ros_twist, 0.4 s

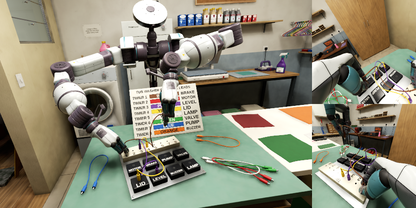R 740 -232 57, -23 46 -86, 87 49 2, 0, tips 24 44 153, 27 69 155, 8 56 79. L 792 -30 217, 1 -12 -99, -100 0 -2, 0, tips 23 -46 153, 24 -73 155, 9 -55 78. Base. Camera 1442 -127 536, -93 8 -35, 11 99 -7

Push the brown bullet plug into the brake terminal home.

right_twist: {linear: {x: 0.000, y: 0.000, z: -0.001}, angular: {x: 0.00, y: 0.00, z: 0.00}}
right_gripper: {position: 0.000}
right_thumb: {thumb_x: -0.007, thumb_y: 0.000, thumb_z: 0.000}
right_index: {index_x: 0.001, index_y: -0.003, index_z: 0.000}
right_middle: {middle_x: 0.000, middle_y: 0.000, middle_z: 0.000}
left_twist: {linear: {x: 0.000, y: 0.000, z: 0.000}, angular: {x: 0.00, y: 0.00, z: 0.00}}
left_gripper: {position: 0.000}
left_thumb: {thumb_x: 0.000, thumb_y: 0.000, thumb_z: 0.000}
left_index: {index_x: 0.000, index_y: 0.000, index_z: 0.000}
left_middle: {middle_x: 0.000, middle_y: 0.000, middle_z: 0.000}
cmd_vel: {linear: {x: 0.000, y: 0.000}, angular: {z: 0.000}}
